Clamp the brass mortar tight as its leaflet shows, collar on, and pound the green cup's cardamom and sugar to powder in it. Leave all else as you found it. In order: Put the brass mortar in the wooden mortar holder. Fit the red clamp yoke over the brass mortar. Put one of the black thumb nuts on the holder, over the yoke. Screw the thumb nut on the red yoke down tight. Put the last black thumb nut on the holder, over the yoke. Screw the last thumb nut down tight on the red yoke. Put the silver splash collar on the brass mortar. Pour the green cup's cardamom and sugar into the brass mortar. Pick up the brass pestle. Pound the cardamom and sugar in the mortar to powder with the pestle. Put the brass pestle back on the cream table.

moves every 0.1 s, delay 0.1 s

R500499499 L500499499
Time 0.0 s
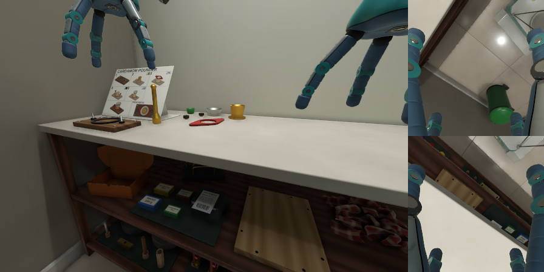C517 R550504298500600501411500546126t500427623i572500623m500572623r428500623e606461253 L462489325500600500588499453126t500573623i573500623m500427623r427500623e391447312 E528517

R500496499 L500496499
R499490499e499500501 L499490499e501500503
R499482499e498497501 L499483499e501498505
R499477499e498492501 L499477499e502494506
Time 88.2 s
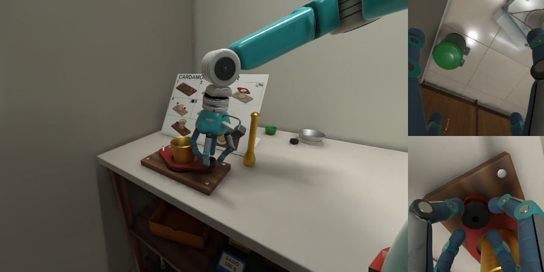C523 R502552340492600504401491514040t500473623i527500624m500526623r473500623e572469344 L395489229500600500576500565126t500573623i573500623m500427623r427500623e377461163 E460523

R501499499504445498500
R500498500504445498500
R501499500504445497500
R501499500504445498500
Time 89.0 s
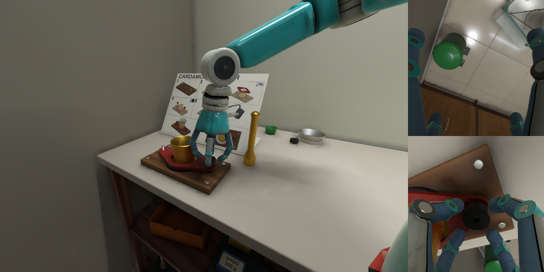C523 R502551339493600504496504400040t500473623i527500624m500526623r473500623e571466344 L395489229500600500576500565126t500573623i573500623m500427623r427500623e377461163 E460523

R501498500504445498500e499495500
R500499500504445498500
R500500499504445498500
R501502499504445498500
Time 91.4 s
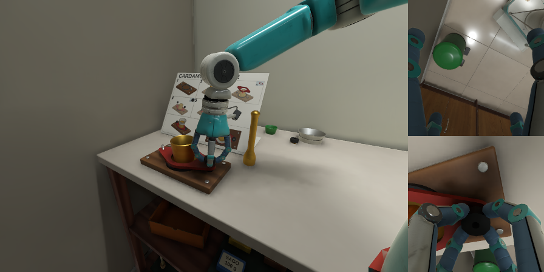C523 R502553340493600504496504400025t500481623i519500623m500519623r480500623e570466344 L395488229500600500576500565126t500573623i573500623m500427623r427500623e377461163 E460523

R500498499497555502500
R500498499496554502500
R500498500496554502500e501501500
R500498500497554502500
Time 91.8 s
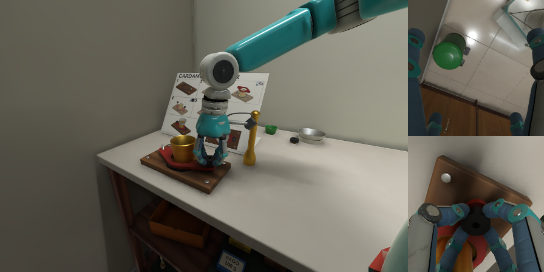C523 R502553339494600504417497444025t500481623i519500623m500520623r480500623e571468344 L395488229500600500576500565126t500573623i573500623m500427623r427500623e377461163 E460523

R500498499497555502500
R500498499497555503500
R500498500497555503500e503500500
R500498500497555503500
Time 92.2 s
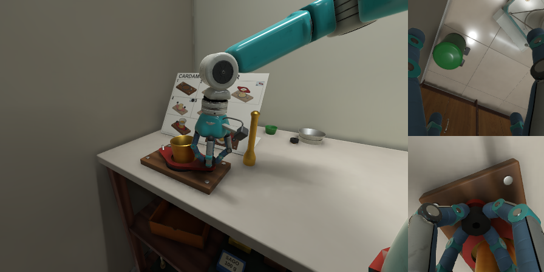C523 R502553339494600504403493523025t500482623i519500623m500520623r480500623e571470344 L395488229500600500576500565126t500573623i573500623m500427623r427500623e377461163 E460523

R500499500497554503500
R500498500497554503500
R500498500497555502500e502502499
R500498500497555502500
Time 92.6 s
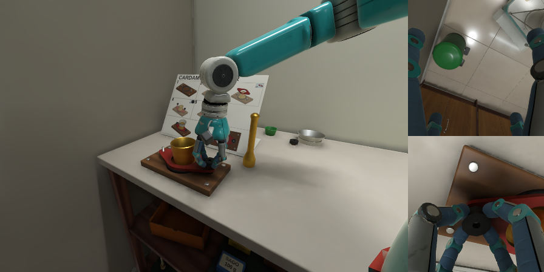C523 R502555340494600504442493581025t500481623i519500623m500520623r481500623e572472344 L395490229500600500576500565126t500573623i573500623m500427623r427500623e377461163 E460523

R500498500497555503500
R500499500497554503500e503502500
R500498499497554502500
R500499499497555502500
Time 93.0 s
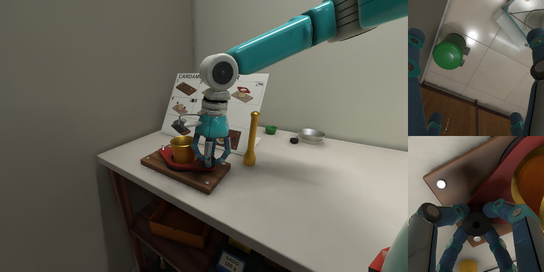C523 R502554339494600503531499595025t500481623i519500623m500520623r481500623e572473344 L395489229500600501576500565126t500573623i573500623m500427623r427500623e377461163 E460523

R500499499497555502500e503502500
R501498499498551502500
R500498499499531502500
R500498499500511501500
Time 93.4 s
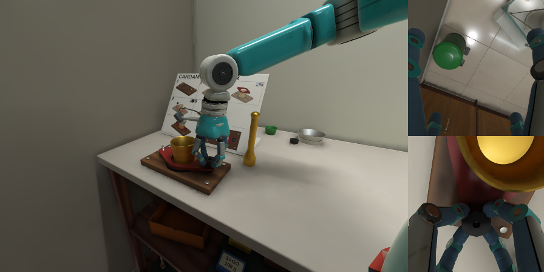C523 R502554339494600504588504547025t500481623i519500623m500520623r481500623e573474344 L395489229500600500576500565126t500573623i573500623m500427623r427500623e377461163 E460523

hold
hold
R501498499501499501500t500512494i481500490m500482491r519500491
R501497499501494501500t500504498i493500497m500493497r507500497
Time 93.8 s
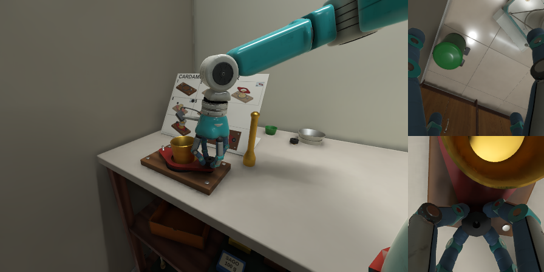C523 R502554339493600504590504544025t500481623i519500623m500520623r481500623e573474344 L395489229500600500576500565126t500573623i573500623m500427623r427500623e377461163 E460523

R501494499502475500500t500499500i501500500m500501500r499500500
R500492500503456499500t500498500i502500500m500502500r498500500
R500492500504447498500t500498500i503500500m500503500r497500500e499491500 Le500501500
R501494499505446498500t500497500i504500500m500503500r497500500e499491500
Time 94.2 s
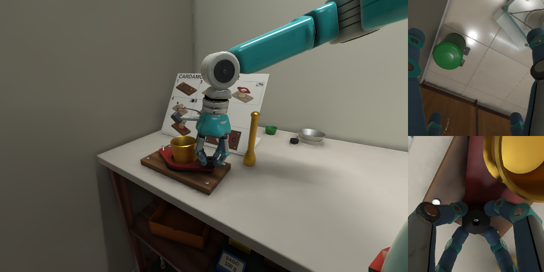C523 R502552340492600504561502579031t500478623i521500624m500522623r478500623e574473344 L395489229500600500576500565126t500573623i573500623m500427623r427500623e377461163 E460523

R501497499504446498500t500496500i505500500m500504500r495500500e500494500
R501498500504445498500t500496500
R501499500504445498500
R500499500504445498500r499500500
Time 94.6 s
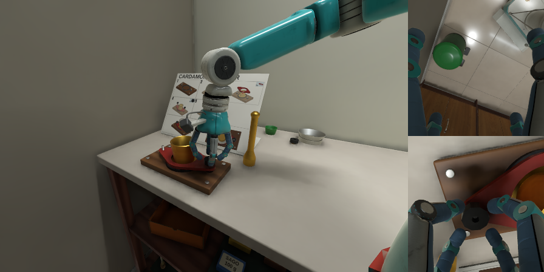C523 R502551339492600505482494598038t500474623i526500624m500525623r474500623e573470344 L395489229500600500576500565126t500573623i573500623m500427623r427500623e377461163 E460523

R500499500504445498500m500501500
R501499499504445498500e498495500
R501499499504445498500
R500498500504445498500
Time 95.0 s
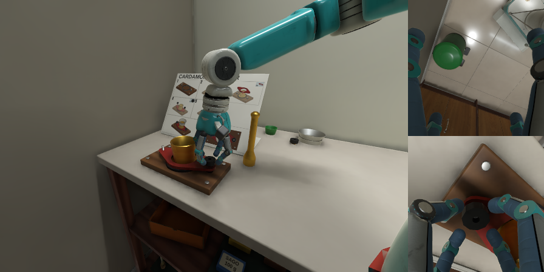C523 R502551340492600505415491553040t500474623i527500624m500526623r473500623e573469344 L395489229500600500576500565126t500573623i573500623m500427623r427500623e377461163 E460523

R500499500504445497500
R500499500504445498500
R501499499504445498500e499496500
R501499499504446498500
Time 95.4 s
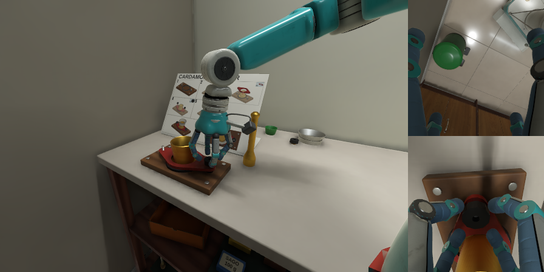C523 R502552340492600504404494472040t500474623i527500624m500527623r473500623e572469344 L395489229500600500576500565126t500573623i573500623m500427623r427500623e377461163 E460523

R500498499504445498500
R500499500504445498500
R501499500504445498500
R501498499504445498500e498494500
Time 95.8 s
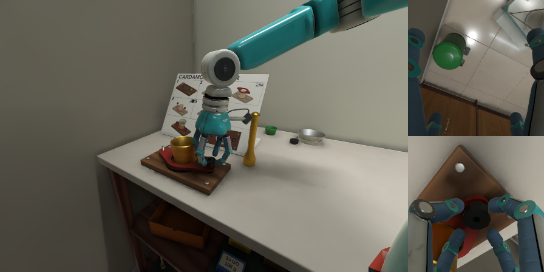C523 R502552340492600504456500410040t500474623i527500624m500527623r473500623e572468344 L395489229500600500576500565126t500573623i573500623m500427623r427500623e377461163 E460523

R501498499504445498500
R500499499504445498500
R500500500504446498500
R500499500504445498500
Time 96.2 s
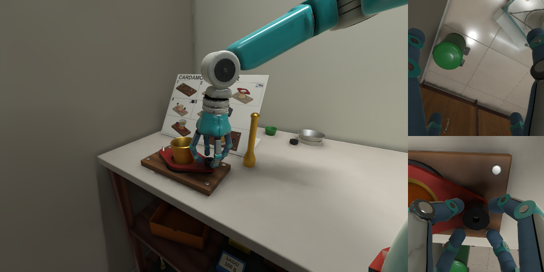C523 R502552340493600504527506404040t500474623i527500624m500527623r473500623e571467344 L395490229500600500576500565126t500573623i573500623m500427623r427500623e377461163 E460523

R500499499504445498500
R501501499504445498500e498497500
R501504499504445498500
R500504499504449498500
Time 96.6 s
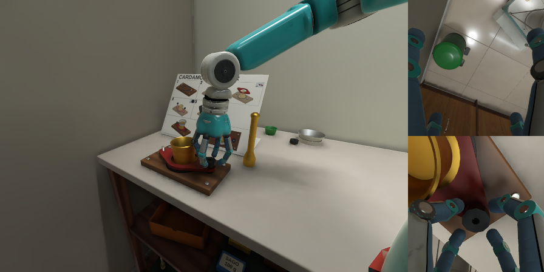C523 R502553340493600505593508465040t500474623i527500624m500527623r473500623e570466344 L395489229500600500576500565126t500573623i573500623m500427623r427500623e377461163 E460523

R500502500502468499500
R501500500
hold
R501499499500500500500
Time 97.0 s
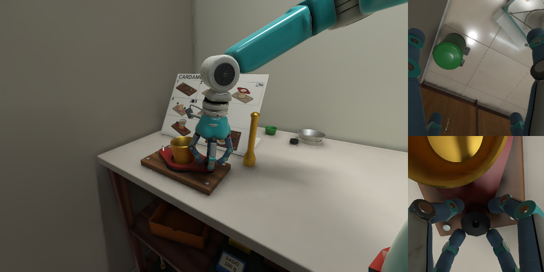C523 R502554340493600504600507503040t500474623i527500624m500527623r473500623e569466344 L395489229500600500576500565126t500573623i573500623m500427623r427500623e377461163 E460523

Rt500504500i495500500m500496500r504500500
R500499500500501500500t500505500i494500500m500495500r505500500
R500498500500503500500t500505500i494500500m500495500r505500500
R500498500500505500500t500505500i494500500m500495500r505500500
R500498499500509501500t500505500i494500500m500495500r505500500
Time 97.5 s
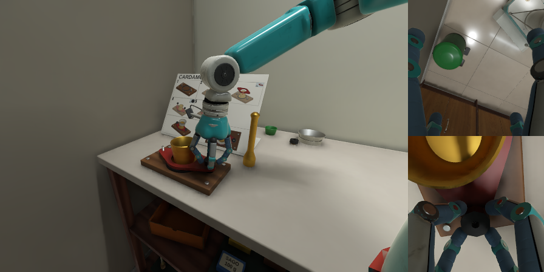C523 R502554340493600504600507502033t500477623i523500624m500523623r477500623e569466344 L395489229500600500576500565126t500573623i573500623m500427623r427500623e377461163 E460523

R501499499498526501500t500501500i498500499m500495500r501500500
R501499499497544502500t500504498i492500496m500494497r507500497e501500500
R501499499496553502500t500511494i483500491m500486492r516500492
R500499499496554502500t500517491i475500486m500478487r524500487
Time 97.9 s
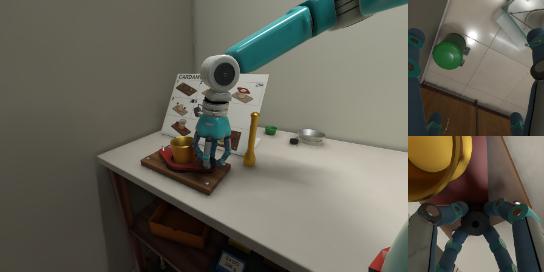C523 R502554340493600504596508473028t500479624i521500624m500520624r478500624e570466344 L395489229500600500576500565126t500573623i573500623m500427623r427500623e377461163 E460523

R500499500496554502500t500518490i474500485m500477487r525500486
R500498499496554502500t500517491i475500486m500478488e501501500
R500498499497555502500
R500498499497555502500
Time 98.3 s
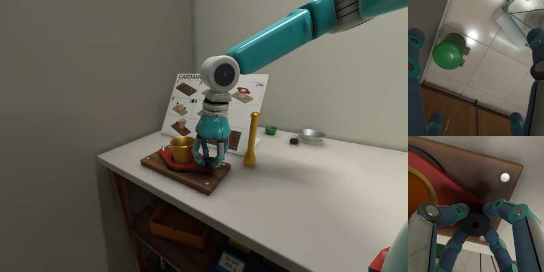C523 R502554340493600504536506407025t500481623i519500623m500519622r480500623e570468344 L395489229500600500576500565126t500573623i573500623m500427623r427500623e377461163 E460523

R500498499496554503500
R500498500496555503500e502502500
R500498500496555502500
R500498499496554502500
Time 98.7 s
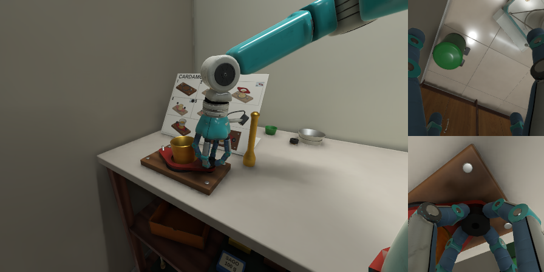C523 R502554340493600505455501410025t500482622i519500623m500520623r480500623e571469344 L395489229500600500576500565126t500573623i573500623m500427623r427500623e377461163 E460523

R500498499496554503500t500515492i476500487m500476487e502502499
R500498500497555503500 Le500503502
R500498500496555502500
R500498500496554503500
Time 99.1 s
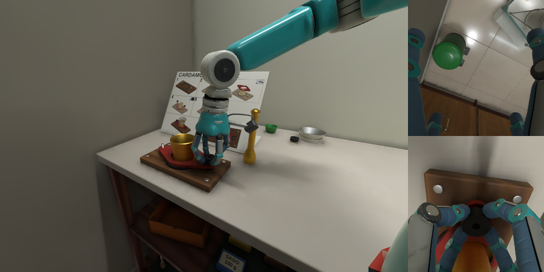C523 R502552340493600504408495462025t500482622i519500623m500520623r480500623e571468344 L396487229500600500576500565126t500573623i573500623m500427623r427500623e377460163 E460523

R500498500497554503500
R500498500497555503500
R500498500496555503500t500514493m500475485
R500498500496554502500
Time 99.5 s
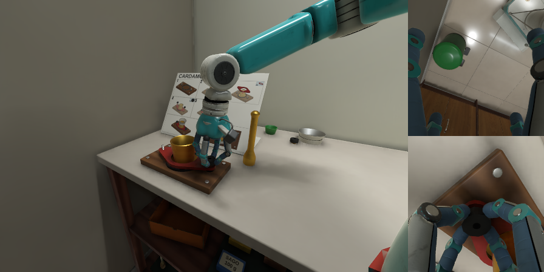C523 R502553339493600504415492552025t500482622i519500623m500520623r480500623e572471344 L395488229500600500576500565126t500573623i573500623m500427623r427500623e377461163 E460523

R500498500497554502500e501502500
R500498500497555503500
R500498500497555503500t500513494i477501488m500477487r522501488
R501498500497554502500t500511495i479501490m500479489r520501490
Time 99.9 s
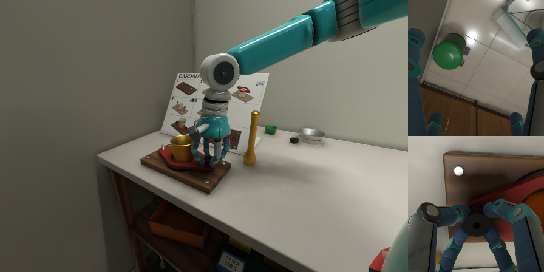C523 R502554339493600504481494598025t500482622i519500623m500520623r480500623e573472344 L395488229500600500576500565126t500573623i573500623m500427623r427500623e377461163 E460523

R501498500496554502500t500510496i481501491m500482490r517501492e501500500
R501498500496555503500i481501491r517501492
R501499499497555503500i481501490r517501492
R501498499497551502500
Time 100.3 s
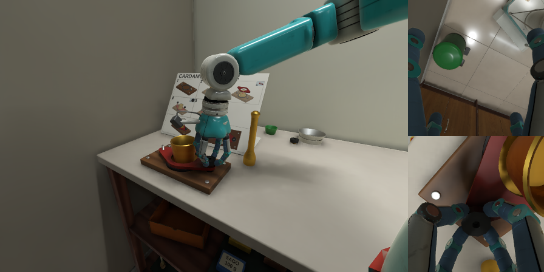C523 R502554340493600504550500587025t500481623i520500624m500519623r480500623e573474344 L395488229500600500576500565126t500573623i573500623m500427623r427500623e377461163 E460523

R500498499498531501500
R500498499500511500500
hold
Ri481501491m500484492
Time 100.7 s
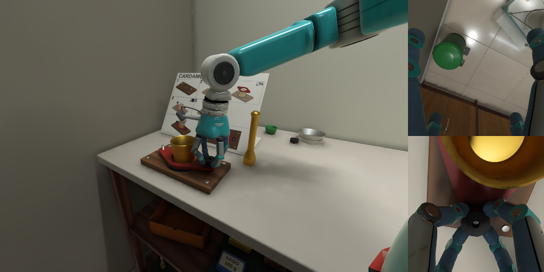C523 R502554340493600504590505544025t500481623i520500624m500519622r480500623e574475344 L395488229500600500576500565126t500573623i573500623m500427623r427500623e377461163 E460523

hold
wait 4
R500497498500499500500t500506498i490500496m500491496r509500497
R500496498500495500500t500499500i499500500m500499500r501500500
R500494499502476500500t500498500i501500500m500501500r499500500
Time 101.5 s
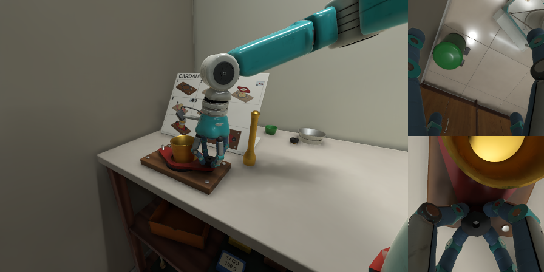C523 R502553339493600504589504544026t500481623i520500624m500520623r480500623e574475344 L395488229500600500576500565126t500573623i573500623m500427623r427500623e377461163 E460523

R501492499503456499500t500497500i502500500m500502500r497500500e500492500
R501492499504447498500t500497499i503500499m500503499r496500499e499492501
R500495500504445498500t500495500i506500499m500504499r495500500e499495500
R501498500504445498500i505500499e500497500
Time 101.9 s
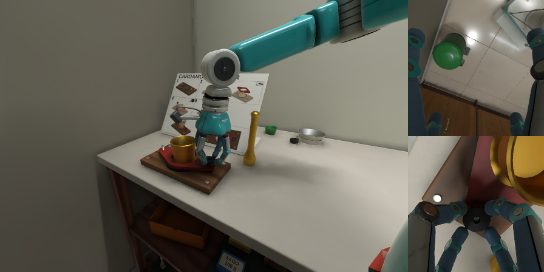C523 R502551339492600504552500585032t500477623i522500624m500523623r477500623e574473344 L395488229500600501576500565126t500573623i573500623m500427623r427500623e377461163 E460523

R501499500504445498500
R501499499504446498500i501500500
R500499500504445498500e498495500
R500499500504445498500
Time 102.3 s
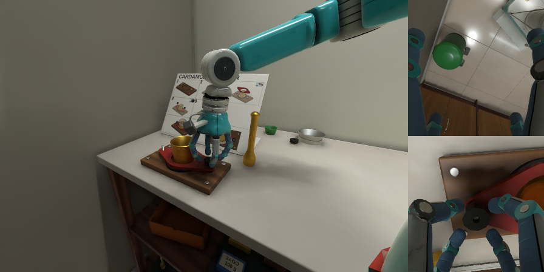C523 R502552339492600504482494598039t500474623i527500623m500526623r474500623e573472344 L395489229500600500576500565126t500573623i573500623m500427623r427500623e377461163 E460523

R501499500504445498500
R501498499504445498500
R501498499504445498500e498496500
R501499499504445498500
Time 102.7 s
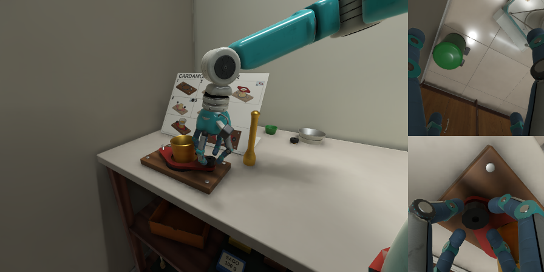C523 R502551339492600504410491543040t500473623i527500623m500526623r474500623e573470344 L395488229500600500576500565126t500573623i573500623m500427623r427500623e377461163 E460523

R500499500504445498500
R500499500504445498500
R500499500504445498500e496495500
R500499499504445498500
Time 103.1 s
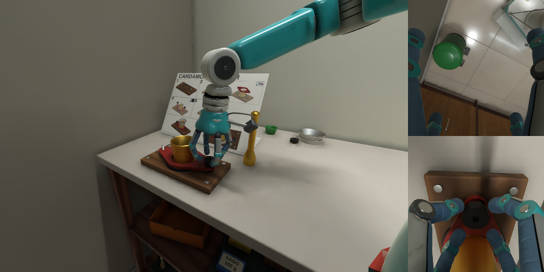C523 R502551339492600504408494462040t500473623i527500623m500526623r474500623e573469344 L395488229500600500576500565126t500573623i573500623m500427623r427500623e377461163 E460523

R500498499504445498500
R501498500504446498500
R501498500504446498500
R501498499504445498500e498496500
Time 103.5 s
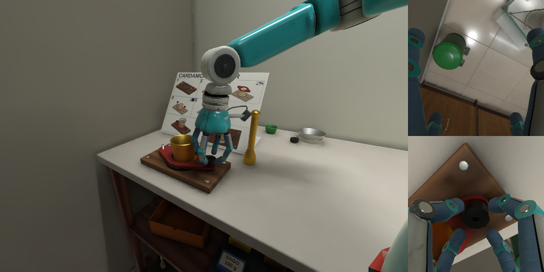C523 R502551339492600504465501406040t500473623i527500623m500526623r474500623e572467344 L395488229500600500576500565126t500573623i573500623m500427623r427500623e377461163 E460523

R500499499504444498500
R500499500504445498500
R501500500504445498500
R501500499504445498500e499497500
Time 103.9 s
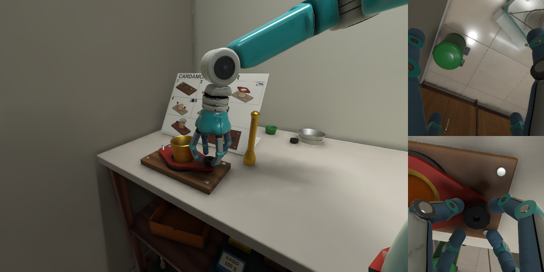C523 R502551339492600504537507407040t500473623i527500623m500526623r474500623e571467344 L395488229500600500576500565126t500573623i573500623m500427623r427500623e377461163 E460523

R501501499504445498500
R500503499504446498500
R500504500503449499500
R500503500502468499500e496499500
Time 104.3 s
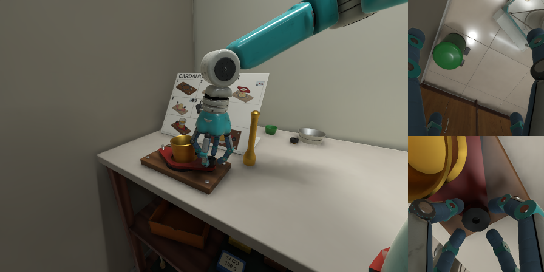C523 R502552339493600505593508465040t500473623i527500623m500526623r474500623e570466344 L395488229500600500576500565126t500573623i573500623m500427623r427500623e377461163 E460523

hold
R500498499500498500500
hold
hold
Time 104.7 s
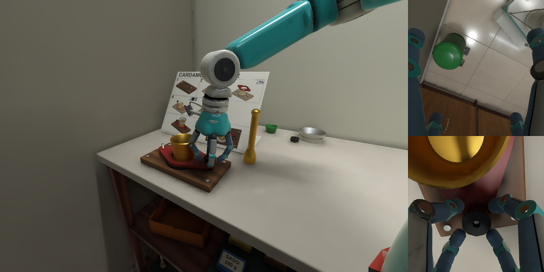C523 R502552339493600504600507503040t500473623i527500623m500526623r474500623e570464344 L395487229500600500576500565126t500573623i573500623m500427623r427500623e377460163 E460523

hold
hold
R501500499
R501500500
hold
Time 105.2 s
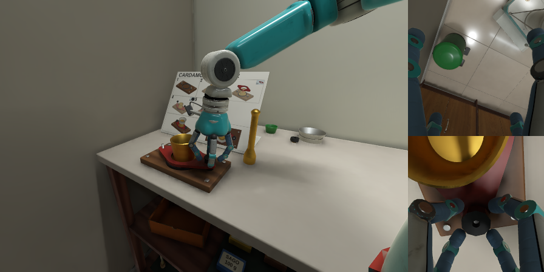C523 R502552339492600504600507504040t500473623i527500623m500526623r474500623e570465344 L395487229500600500576500565126t500573623i573500623m500427623r427500623e377460163 E460523

hold
hold
R500499499500502500500t500505500i495500500m500496500r505500500
R500499499500503500500
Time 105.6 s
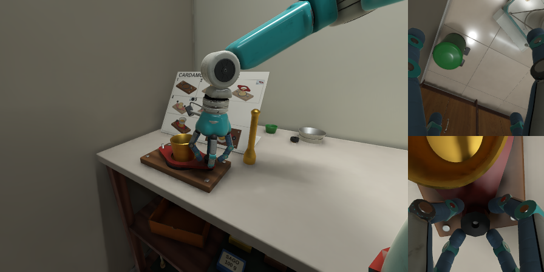C523 R502552340492600504600507503039t500474623i527500623m500526623r474500623e570465344 L395487229500600500576500565126t500573623i573500623m500427623r427500623e377460163 E460523

R501498499500504500500t500505500i494500500
R501498499500509501500t500505500i494500500m500496501r505500500
R500499500498527501500t500505500i494500500m500496501r505500500
R501499500497545501500t500500499i499500499m500496500r502500500
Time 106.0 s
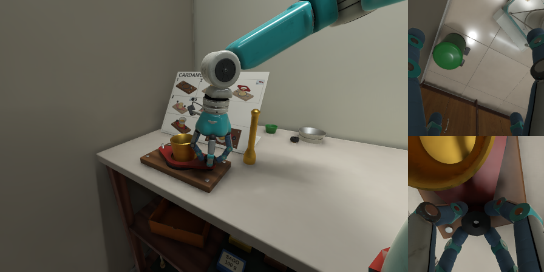C523 R502552339492600505600508495030t500479623i522500624m500523623r478500623e570465344 L395487229500600500576500565126t500573623i573500623m500427623r427500623e377460163 E460523

R501499500496553502500t500502499i497500499m500498499r502500499
R501500500496555502500t500515493i479500489m500481490r520500490e500502500
R501499500496555502500t500527485i464500476m500467477r535500476
R500499499497555502500t500533476i457500463m500459464r543500462
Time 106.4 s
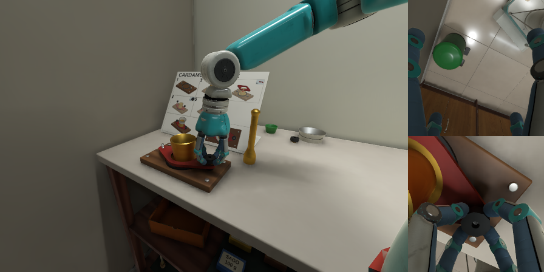C523 R502552340492600504569508428026t500480623i520500623m500520623r479500623e570466344 L395487229500600500576500565126t500573623i573500623m500427623r427500623e377460163 E460523

R500498499497555502500t500531477i458500464m500459465r542500463
R500498499496555502500i459500465m500460466
R500498499496555503500e502502500
R500498498496555503500t500530478
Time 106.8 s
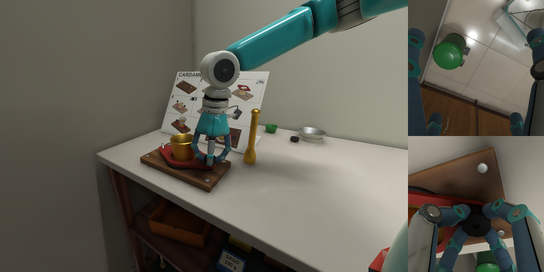C523 R502552340493600505483503401023t500483622i518500622m500519622r481500623e571468344 L395487229500600500576500565126t500573623i573500623m500427623r427500623e377460163 E460523

R500498498496555503500
R500498499496555503500e502502500
R499498499496555503500
R499498498496555503500t500528480m500458464
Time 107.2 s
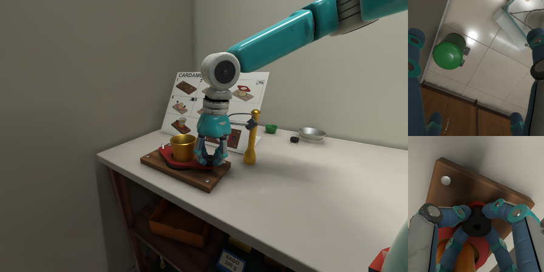C523 R503553340493600505416497446023t500484622i518500622m500520623r481500623e572469344 L395487229500600500576500565126t500573623i573500623m500427623r427500623e377461163 E460523

R499497499496555503500e501500500
R499497499496555503500 Le500502501
R499498499496556503500
R499497500496555503500e503503500
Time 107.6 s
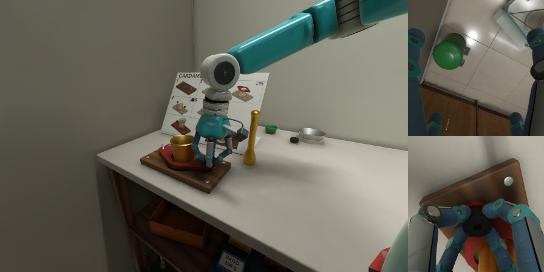C523 R503553339493600504402493516023t500484621i518500622m500520623r481500622e572471344 L395488229500600501576500565126t500573623i573500623m500427623r427500623e377461163 E460523

R499497500497555503500m499457462
R499497500497556503500
R499497501497556503500e502502500
R499497501497557503500
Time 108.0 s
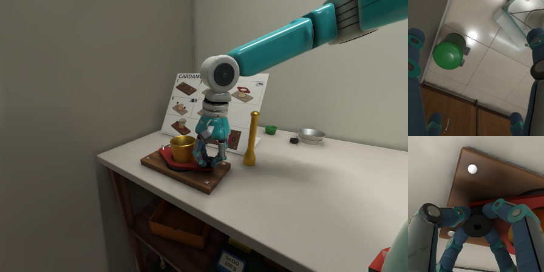C523 R502554339493600504455493589023t500484621i519500623m500520623r481500622e573473344 L395488229500600500576500565126t500573623i573500623m500427623r427500623e377461163 E460523

R500497501497557503500
R500497501496557503500i458501464r540501465e503502500
R500497500496558503500
R500497500497555502500i458501464m499459463r540501466
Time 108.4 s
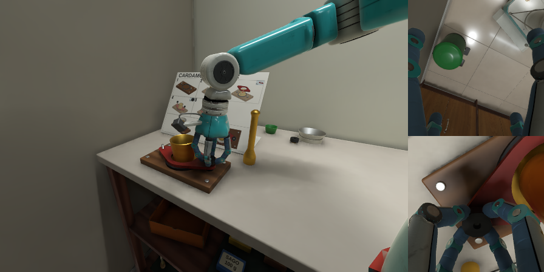C523 R502553339493600504534499594024t500483622i519500623m500520623r482500622e573473344 L395487229500600500576500565126t500573623i573500623m500427623r427500623e377460163 E460523

R501498500498536501500
R500497501500516501500i458501464m499458463r538501468
Ri456501462r535501470
Ri455501461r535501470
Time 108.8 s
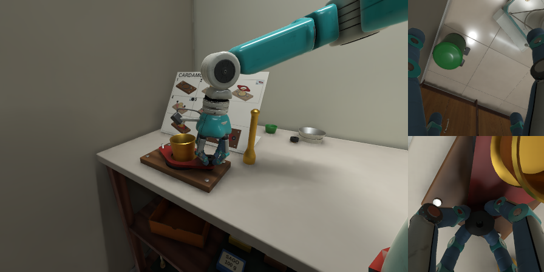C523 R503553339493600504566502575023t500483622i522500624m500520623r485500621e574474344 L395487229500600501576500565126t500573623i573500623m500427623r427500623e377460164 E460523

Ri455501461r535501470
Rt500522487i462501474m500465475r529501480
R499496503t500508496i485501494m500486494r511501495
Rt500499500i501500500m500501500r499500500
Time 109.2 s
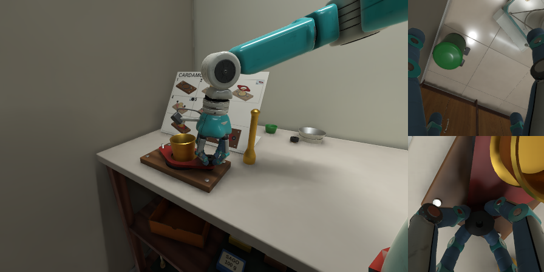C523 R503553339493600504567502574023t500483622i522500624m500520623r485500621e574474344 L395487229500600500576500565126t500573623i573500623m500427623r427500623e377460164 E460523

R499496503t500498500i502500500m500502500r498500500
Rt500497500i502500500m500503500r498500500
R499497502t500497499i503500499m500503499r497500499
R499497500t500495500i504500499m500504500r494500500
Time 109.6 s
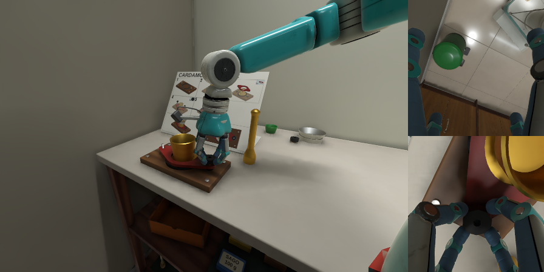C523 R502552339493600504569502572031t500478623i524500624m500523623r480500622e574474344 L395487229500600500576500565126t500573623i573500623m500427623r427500623e377460164 E460523

R500492499t500494500i503500499r494500500
R501486499t500496501r493500501
R501480500r497500501
R501476499m500501500
